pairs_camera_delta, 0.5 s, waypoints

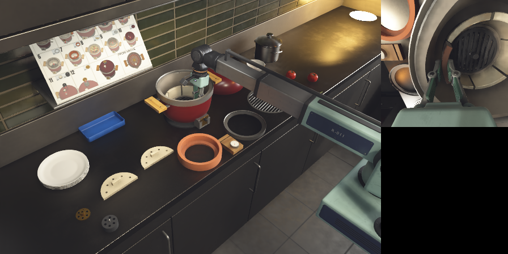R 32 -126 1513, -7 81 58, -67 -47 58, 12. Base. Camera 1028, 0 -76 -65

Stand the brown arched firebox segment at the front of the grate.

position x=+0 y=+10 z=+9 grip=-12 | base forward=+0 left=+0 turn_left=+0.0
